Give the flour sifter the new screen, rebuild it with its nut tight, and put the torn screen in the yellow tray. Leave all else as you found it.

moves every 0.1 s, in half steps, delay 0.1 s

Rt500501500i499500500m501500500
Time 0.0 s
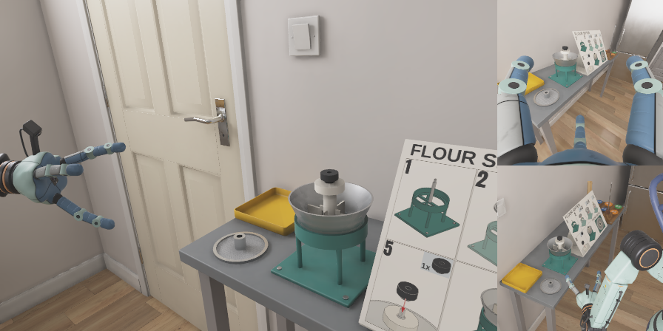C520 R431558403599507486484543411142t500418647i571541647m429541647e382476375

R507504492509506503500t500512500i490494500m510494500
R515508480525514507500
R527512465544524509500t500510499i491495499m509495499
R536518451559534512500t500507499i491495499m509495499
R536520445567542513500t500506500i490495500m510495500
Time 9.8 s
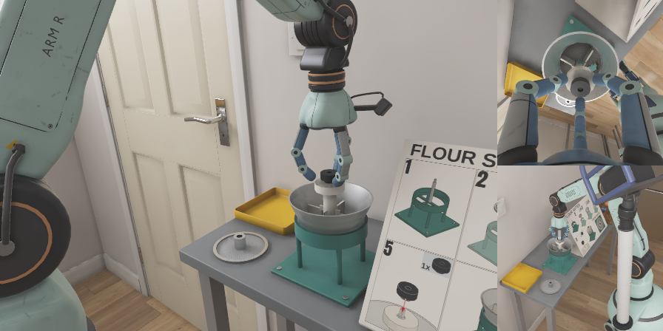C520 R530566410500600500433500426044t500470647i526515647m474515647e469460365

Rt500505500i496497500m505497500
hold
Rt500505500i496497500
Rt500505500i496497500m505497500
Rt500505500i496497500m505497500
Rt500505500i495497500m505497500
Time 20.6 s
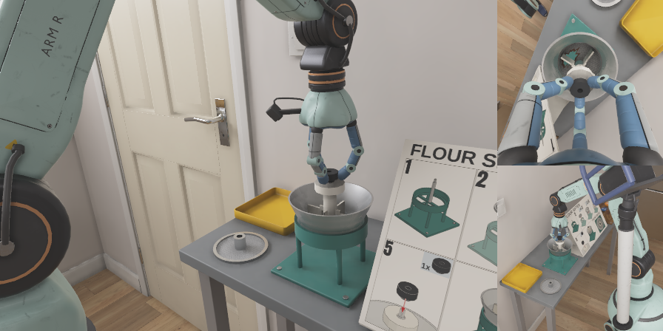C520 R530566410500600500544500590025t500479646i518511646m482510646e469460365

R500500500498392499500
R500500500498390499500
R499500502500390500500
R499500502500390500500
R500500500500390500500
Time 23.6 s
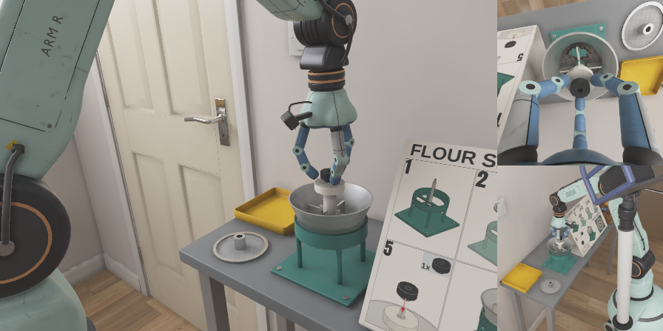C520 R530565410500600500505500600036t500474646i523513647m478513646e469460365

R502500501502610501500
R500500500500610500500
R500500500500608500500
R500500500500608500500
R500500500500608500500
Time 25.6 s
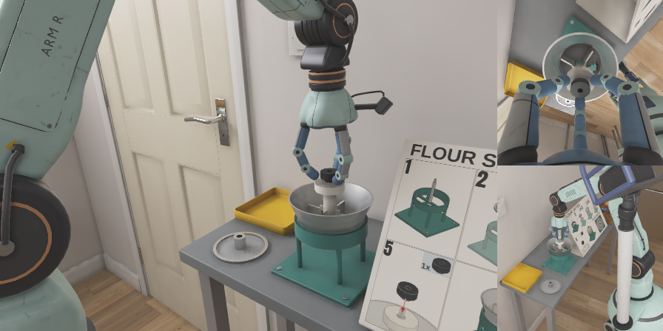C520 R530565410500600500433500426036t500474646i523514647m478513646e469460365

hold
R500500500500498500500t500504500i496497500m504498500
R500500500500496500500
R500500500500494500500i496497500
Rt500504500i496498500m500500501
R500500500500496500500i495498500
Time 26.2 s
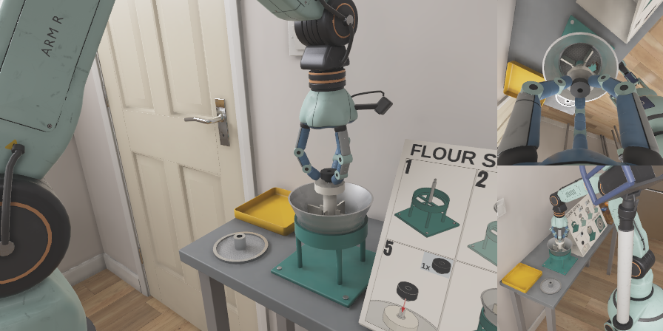C520 R530565410500600500435500424029t500477646i519511647m480511647e469460365

R500500500500488500500t500499500i498499499m502499499
R500500500500450500500t500503498i494496496m508495496
R500500500500412500500t500507497i491494495m512494495
R500500500500394500500i491493495
R499498502498392499500t500508497i490492495m512495495
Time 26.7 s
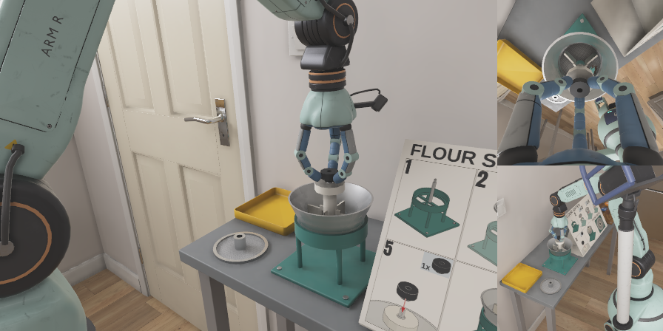C520 R530566410500600500476500403026t500479646i517511646m481510646e469460365

R499498502498390499500t500509496i488491494m513494494
R500500500500392500500i488490493
R500500500500388500500
R500498500500392500500m513493494
R500498500500390500500
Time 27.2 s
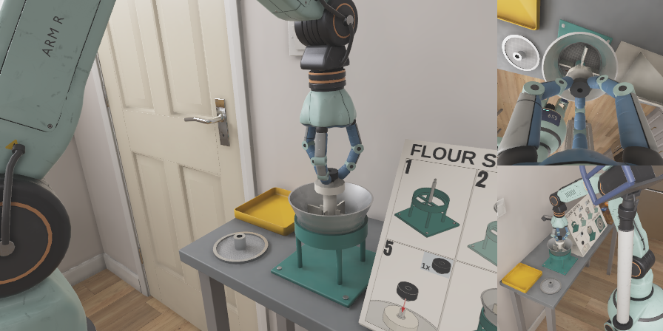C520 R530566410500600500572500431025t500480646i517511646m482510646e469460365

R500500500500390500500
R499500502500392500500
R499500502500390500500
R500500500500392500500
R500500500500390500500
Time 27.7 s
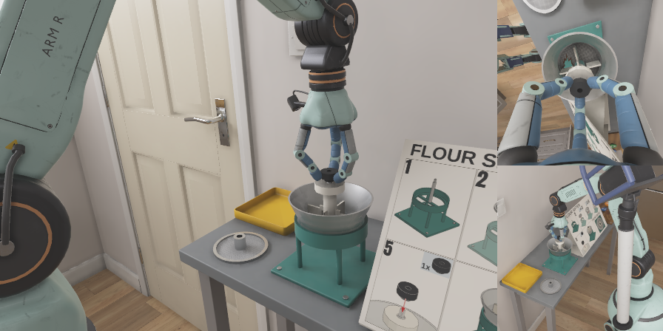C520 R530566410500600500596500527025t500479646i517511646m482510646e469460365

R500500500500390500500
R500500500500390500500
R500500500500390500500
R498500499498390499500i489490494m513494494
R498500499499390497500
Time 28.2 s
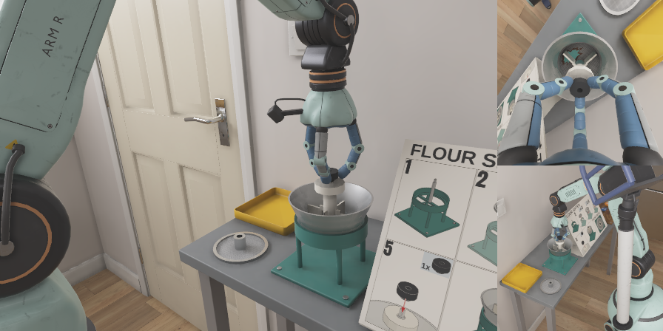C520 R530565410500600500525500597025t500479646i517511646m482510646e469460365

R500500500500392500500
R500500500500390500500
R500500500500392500500
R501500498500392500500
R501500498500392500500
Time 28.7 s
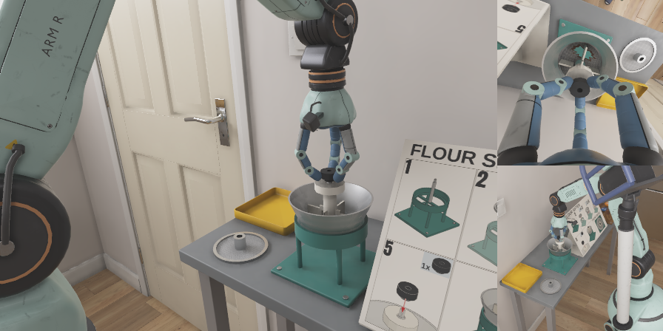C520 R530565410500600500429500571025t500479646i518510646m482510646e469460365

R500500500501390498500
R500500500501390498500
R500500500498392499500
R502500501498398499500
R502500501500438500500
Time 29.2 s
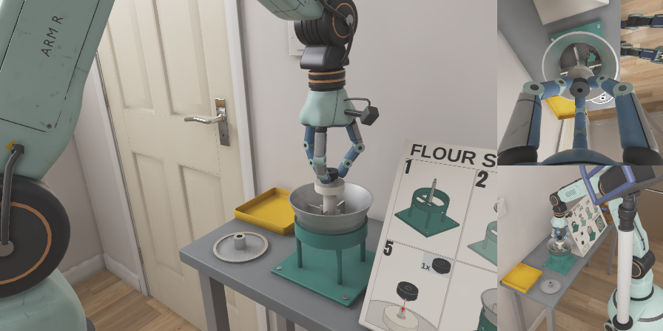C520 R530565410500600500403500475025t500479646i518510646m482510646e469460365

Ri489489493
R502500501500496500500
hold
hold
R502500501501504498500t500507498i491492496m509495496
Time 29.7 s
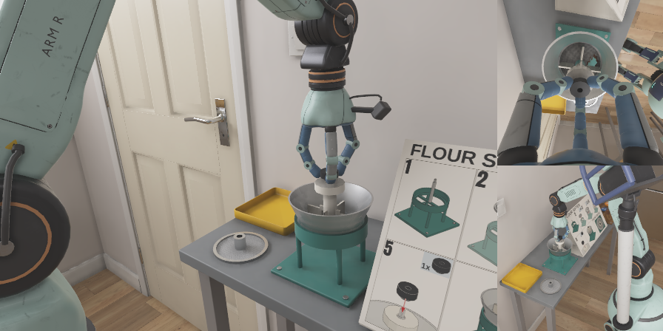C520 R530565410500600500410500457025t500479646i518510646m482511646e469460365

R502498501501506498500t500502499i497497499m503498499
R502498501500506500500t500499500i501501500m499500500
R502500501500516500500t500497500i502501500m497501500
R501500498500552500500t500497500i502501500
R500500500502590501500
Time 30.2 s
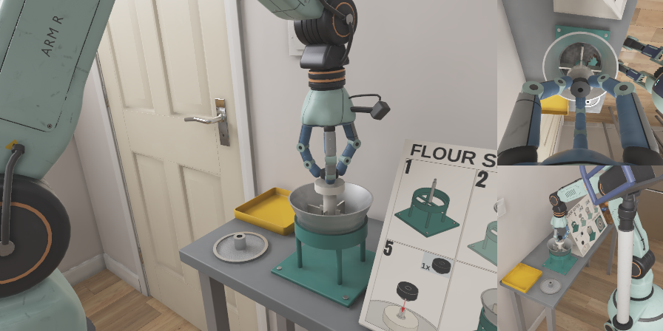C520 R530565410500600500405500469030t500477646i520511647m480512646e469460365

R500500500502606501500i502501500m498501500
R500500500500608500500t500499500i502501500
R500500500499610502500
R500500500499608502500i501501500
R500500500500608500500t500499501m499500500
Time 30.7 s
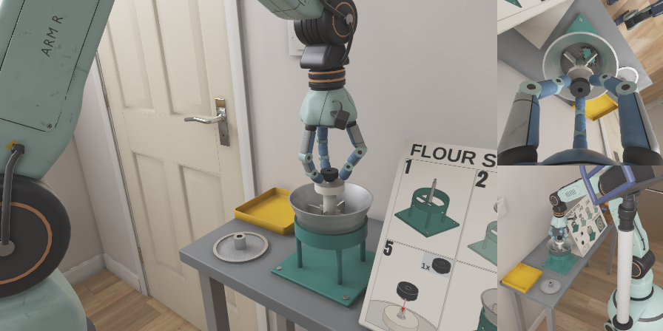C520 R530565410500600500423500564035t500475646i523512647m478513646e469460365

R500500500500608500500
R500500500502610501500
R500500500502612501500
R500500500500610500500
R500500500500608500500
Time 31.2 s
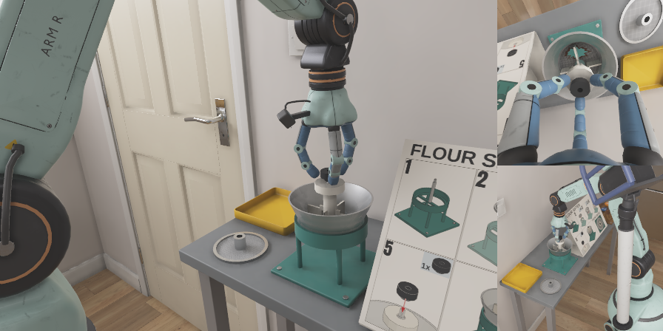C520 R530565410500600500516500599036t500474647i523513647m477513646e469460365

R500500500500608500500
R500500500502610501500
R500500500502610501500
R500500500499608502500
R500500500499608502500
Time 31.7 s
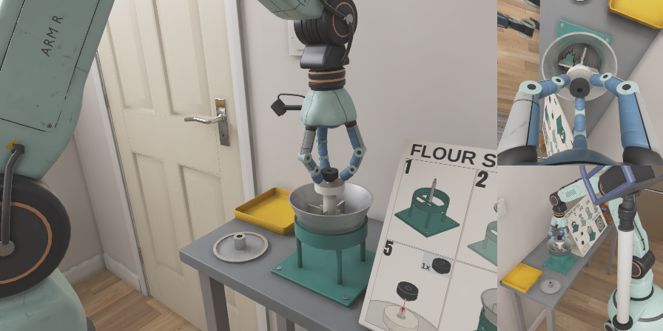C520 R530565410500600500593500536036t500474647i523513647m477513646e469460365

R500500500500608500500
R500500500501610498500
R500500500502610501500
R500500500502610501500
R500500500500610500500
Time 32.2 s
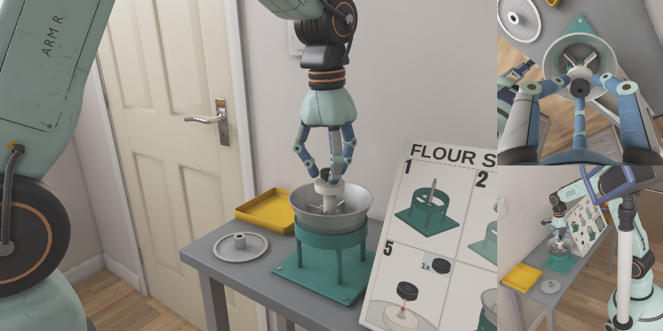C520 R530565410500600500578500438036t500474647i523513647m477513646e469460365

R500500500500610500500
R500500500500608500500
R500500500500608500500
R500500500500610500500
R500500500500610500500
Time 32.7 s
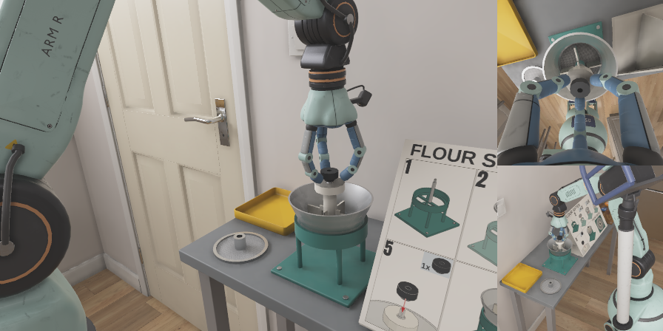C520 R530565410500600500486500401036t500474647i523513647m477513646e469460365

R500500500500602500500
R500500500500562500500
R500500500500522500500
hold
hold
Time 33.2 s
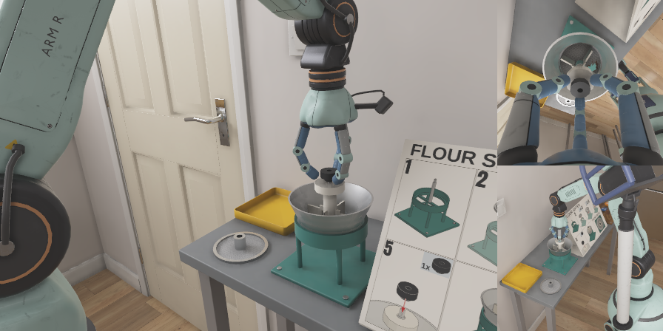C520 R530565410500600500432500426036t500474647i523513647m477513646e469460365

R500500500500496500500t500506500i495498500m504498500
R500500500500494500500
Rt500506500i495497500m504498500
R500500500500496500500t500501500i495497500m504498500
R498500499500494500500t500502499i499499499m501500500
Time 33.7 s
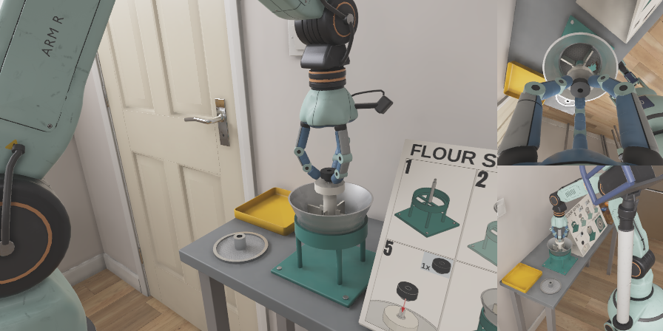C520 R530565410500600500435500424028t500478648i519511647m480511647e469460365

R498500499500488500500t500506498i494496497m506497498
R500500500500452500500t500511495i489493494m510494495
R500500500500412500500t500514494i485491493m514493493
R500500500500394500500
R498500499500392500500i487492493
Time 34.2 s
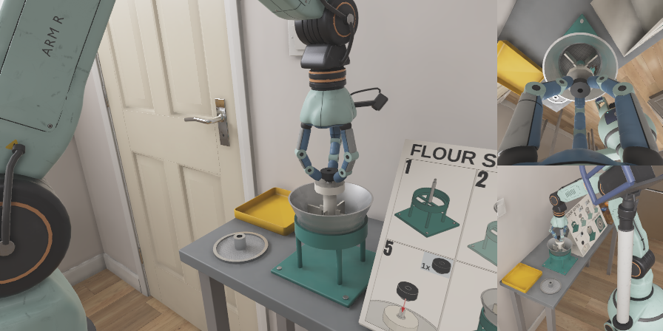C520 R530565410500600500477500403025t500479647i517510647m482510646e469460365

R498500499500392500500
R500500500500388500500t500512495
R500500500500390500500
R501500498500390500500
R501500498501392498500
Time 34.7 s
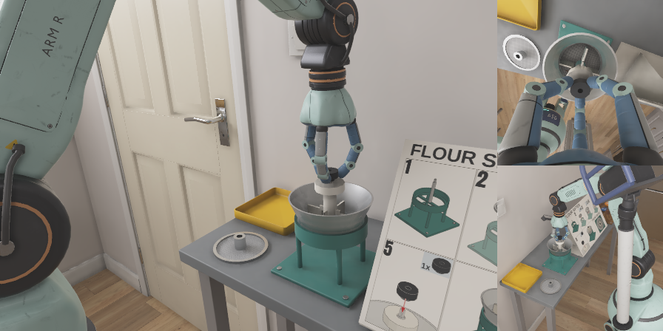C520 R530565410500600500572500431025t500479647i517510646m482510646e469460365

R500500500501390498500
R500500500498390499500
R500500500498392499500
R502500501500390500500
R503500499500392500500
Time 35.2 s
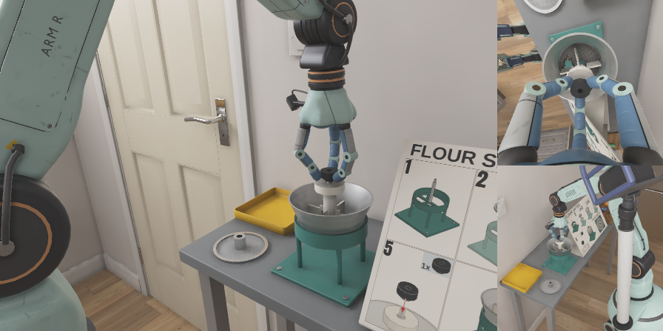C520 R530565410500600500596500528025t500479647i517510646m482510646e469460365

R502500501500392500500
R502500501500388500500
R502500501500390500500
R502500501501390498500
R502500501501392498500
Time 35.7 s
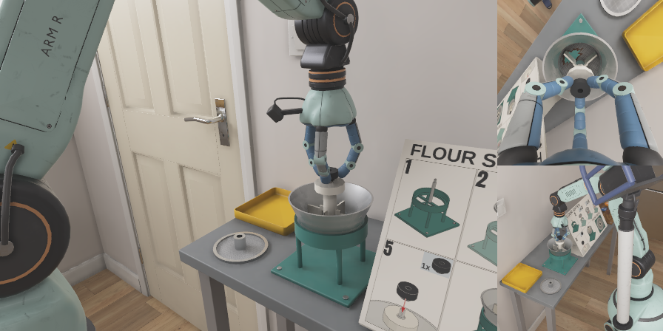C520 R530565410500600500524500597025t500479647i517510646m482510646e469460365

R501500503498392499500
R501500503498392499500
R499500502500390500500
R499500502500390500500
R499500502500390500500
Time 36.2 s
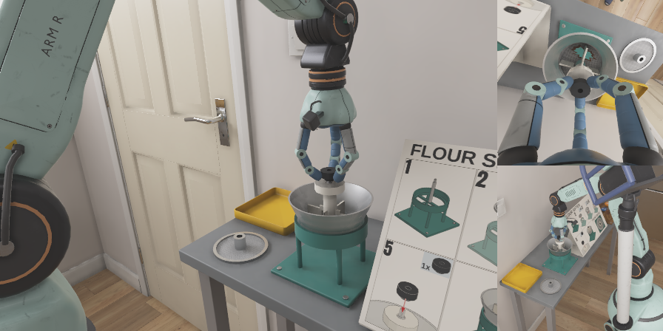C520 R530565410500600500429500570025t500479647i518510646m482510646e469460365

R499500502500390500500
R499500502501390498500
R499500502501392498500
R499500502500398500500i487491493m513492493
R499496502500434500500
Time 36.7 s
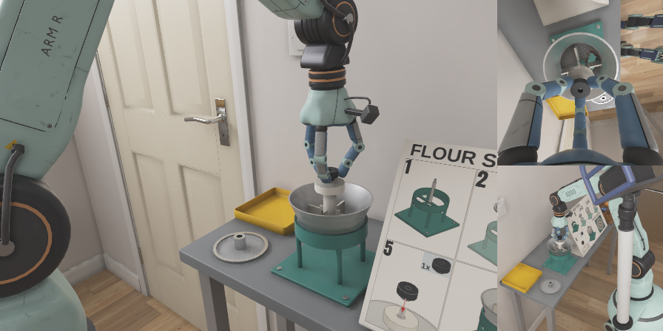C520 R530565410500600500403500475025t500479647i518510646m482510646e469460365

R498492499500478500500
hold
hold
R500496500500502500500t500509496i490494495m510494495
R500500500500504500500t500503499i497498499m503498499
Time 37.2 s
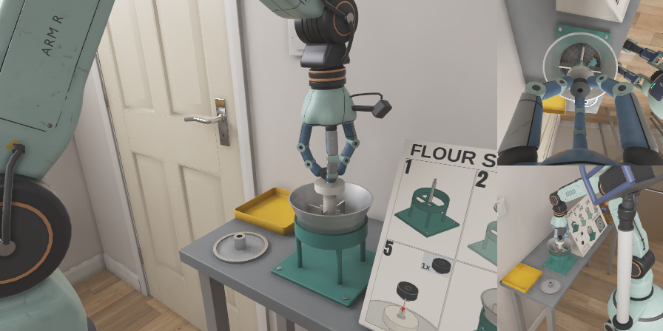C520 R530565410500600500410500457025t500479647i518510646m482510646e469460365

R500500500500508500500t500499500i501500500m499500500
R500500500500516500500t500497500i503501500m497501500
R500500500500546500500t500495500i504502500m496502500
R500500500500580500500
R500500500500596500500i502502500m499501500
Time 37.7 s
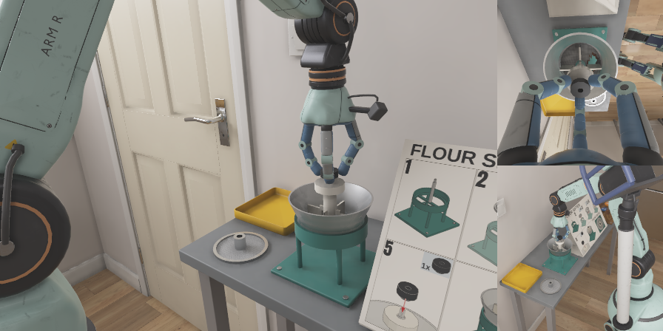C520 R530565410500600500400500492035t500474647i522512647m478512647e469460365

R500500500502598501500m500501500
R500500500502598501500m500501500
R500500500499600502500
R499500502499598502500m499500500
R499500502500598500500
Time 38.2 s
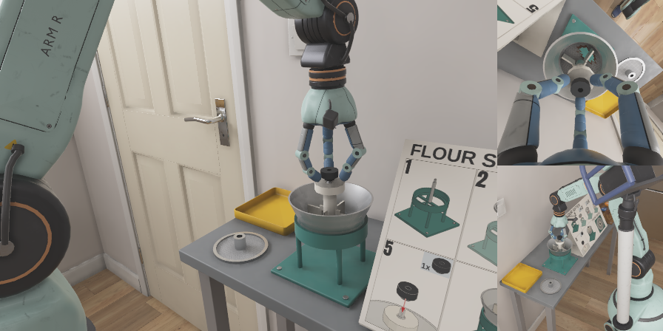C520 R530565410500600500435500576037t500473647i523513647m478513647e469460365

R498500499500598500500t500500499
R501500498500600500500
R500500500500598500500
R500500500502600501500
R500500500502598501500
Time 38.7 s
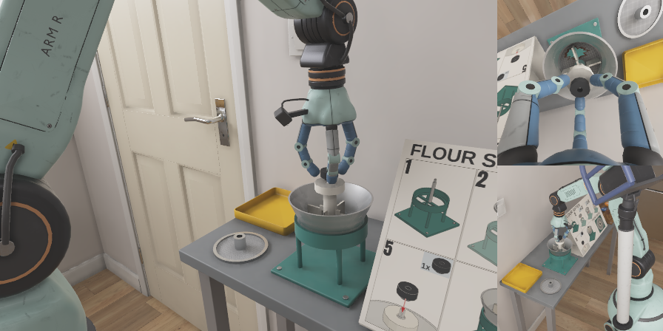C520 R530565410500600500523500597037t500473646i523513647m477513647e469460365

R500500500500598500500
R500500500500598500500
R500500500500592500500
R500500500502556501500
R500500500502518501500
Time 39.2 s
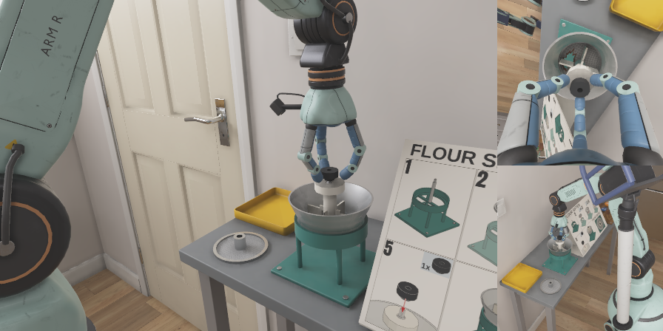C520 R530565410500600500586500551037t500473646i523513647m477513647e469460365

R500500500500504500500
R500500500
hold
Rt500504500i495498500m504498500
R500500500500498500500
R500500500500496500500t500504500i495497500m504498500
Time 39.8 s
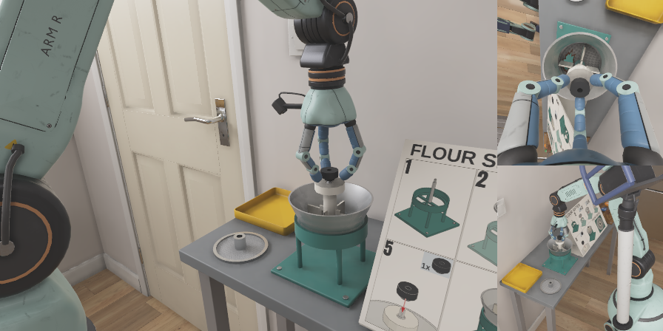C520 R530565410500600500587500550033t500475646i521512647m479512647e469460365

R500500500500494500500t500504500i495497500m505498500
Rt500499500i499499500m502499500
R500500500500496500500t500503498i494497497m505497497
R500502500500488500500t500508497i489494494m510494495
R500502500500456500500t500511496i486491492m514493493
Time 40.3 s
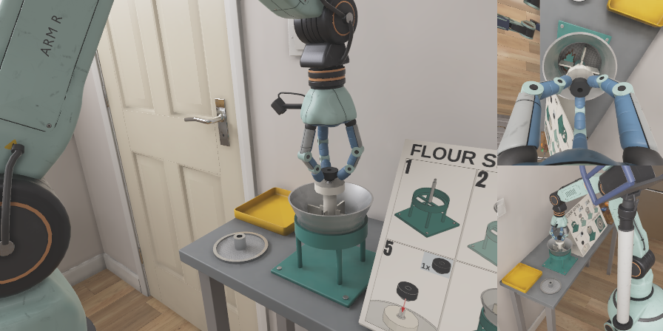C520 R530565410500600500584500554027t500477646i518511647m481510647e469460365

R500500500500420500500
R500500500500404500500
R500500500498402499500
R500500500498402499500
R500500500500400500500
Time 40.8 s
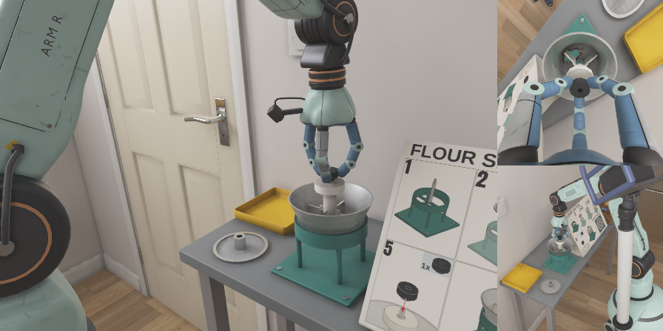C520 R530565410500600500521500598025t500479646i517511646m481509646e469460365

R500500500500402500500
R500500500500402500500
R500500500500402500500m514495493
R502500501500402500500
R500500500501404498500
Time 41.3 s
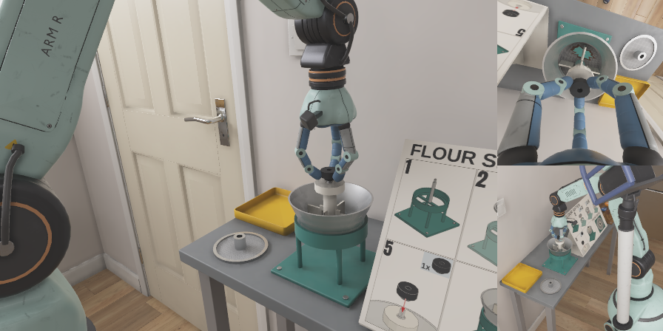C520 R530565410500600500434500575025t500479646i517510646m482509646e469460365

R500500500501402498500
R500500500498400499500
R500500500498400499500
R500500500500400500500i487491493m513495494
R500500500500408500500
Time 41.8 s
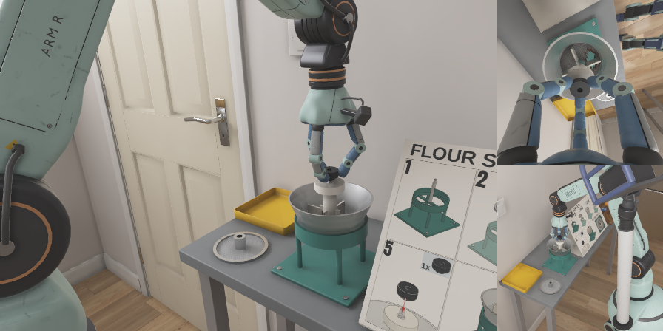C520 R530565410500600500400500491025t500479646i518510646m482510646e469460365

R500496500500442500500
R500492500500480500500
hold
hold
hold
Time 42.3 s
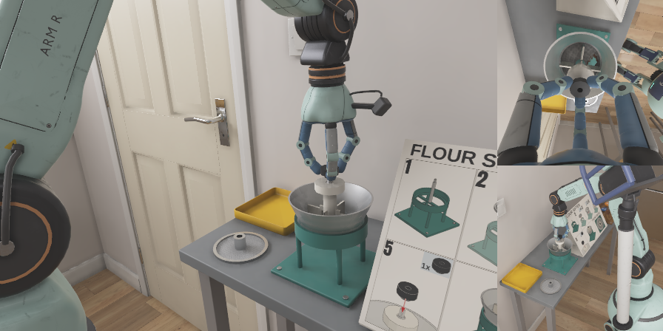C520 R530564410500600500410500457025t500478646i518510646m483510646e469459365

R500482500
R502466505
R515470531500504500500
R528482559500508500500
R539502577500508500500
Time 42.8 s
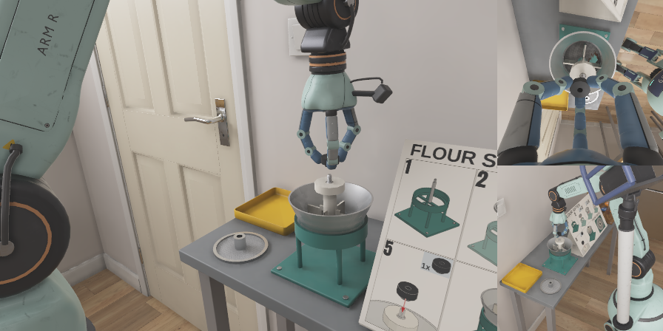C520 R532558415500600500409500459025t500478646i518510646m483510646e470461367

R543518583500508500500
R541534582500508500500t500510496i486492493m512495495
R538546579503508499500
R532562566503506499500
R528574554501504498500
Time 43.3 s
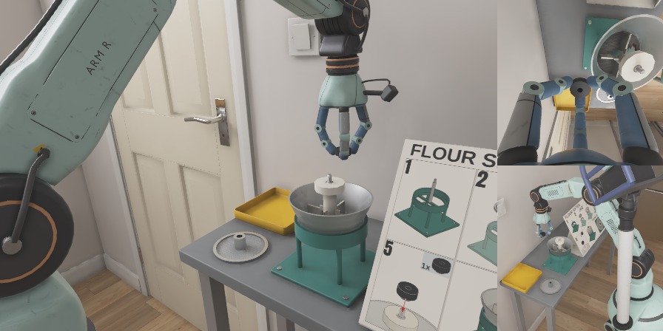C520 R543566437500600500406499466025t500479646i518510646m482510646e483477383

R521586541501504498500
R515594529503504499500
R507598515
R502598505
R499592502
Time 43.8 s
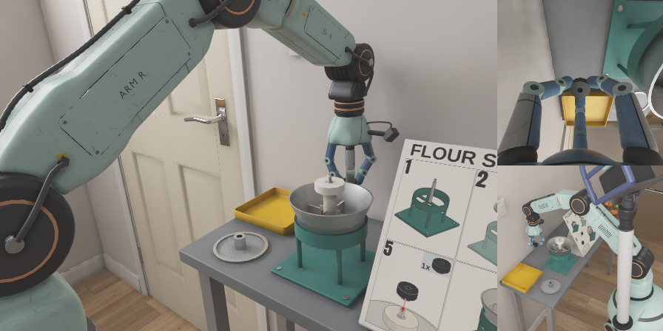C520 R548591445500600500405500469025t500479646i518510646m482510646e491492392

R500586500
R500570500
R500548500
R500532500
R500522500500502500500
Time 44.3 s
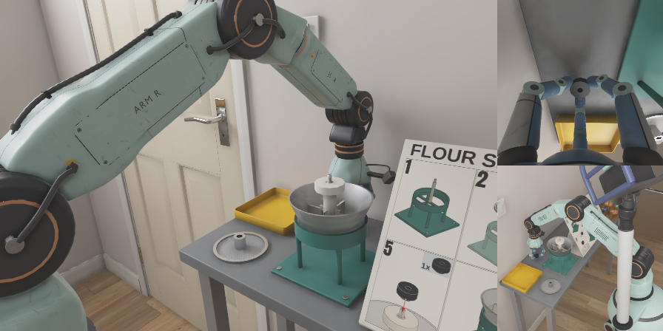C520 R548610445500600500405500469025t500479646i518510646m482510646e494500395

R500512500
hold
hold
Rt500507497i489494495m509495496
R500500500t500502499i496498499m503498499
